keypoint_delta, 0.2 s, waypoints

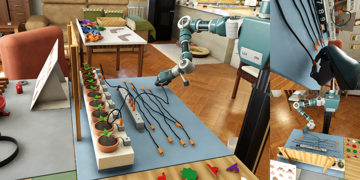R 193 592 1355, -15 80 58, -97 -1 -23, 0, tips 17 36 106, 19 58 108, 6 43 69, -10 40 61, -21 40 55. Base. Camera 1414, 2 42 91, 100 -5 0

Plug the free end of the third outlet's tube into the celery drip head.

R460409479509524463500521463t501508495i501492495m500500495r500501496l500501497 B500500501
